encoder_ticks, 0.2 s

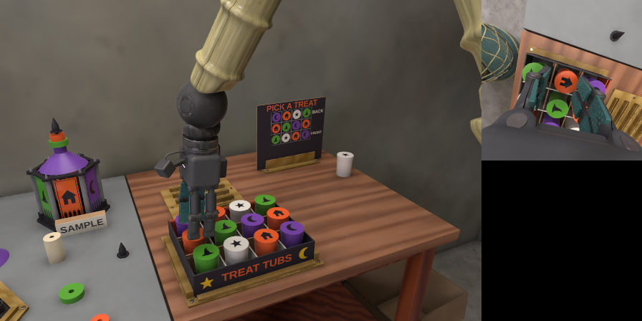R joints 161 18 -20 126 -7 -27 -59, 552 -432 909, 8 8 -99, 65 -76 0, 50. Torso joints 536. Base. Camera 288 124 1302, 27 -87 -40, -96 -29 -1
3874,2254,1821,3483,1963,1741,1372,50,536,0,0,2048

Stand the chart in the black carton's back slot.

3874,2208,1833,3512,1956,1732,1380,50,536,0,0,2048
